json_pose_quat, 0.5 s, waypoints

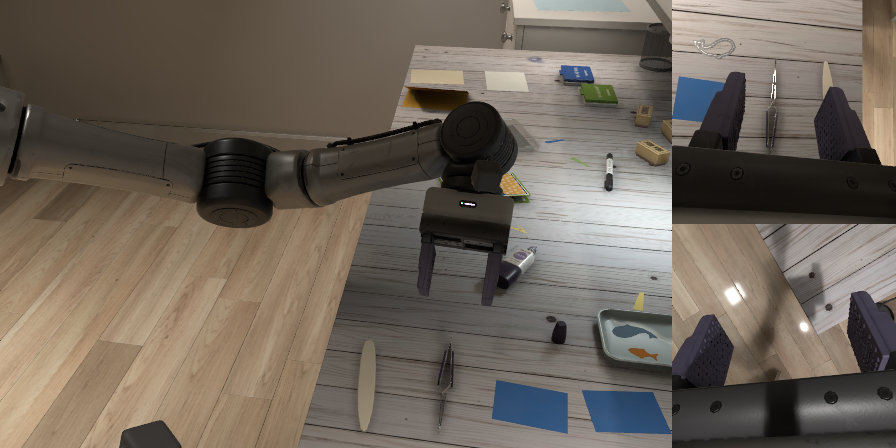R 574 -45 183, 8 59 -81, 99 -10 2, 94. L 627 398 144, 15 -75 -64, -98 -19 0, 57. Base. Camera 786 -186 603, -39 75 -54, 89 45 -1
{"right": {"position": [0.574, -0.045, 0.183], "rotation": [0.200, -0.704, -0.639, -0.238], "gripper": 0.094}, "left": {"position": [0.627, 0.398, 0.144], "rotation": [0.269, 0.699, -0.577, 0.326], "gripper": 0.057}, "base": [0.000, 0.000, 0.000]}

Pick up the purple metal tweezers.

{"left": {"position": [0.628, 0.389, 0.031], "rotation": [0.261, 0.715, -0.556, 0.333], "gripper": 0.030}}
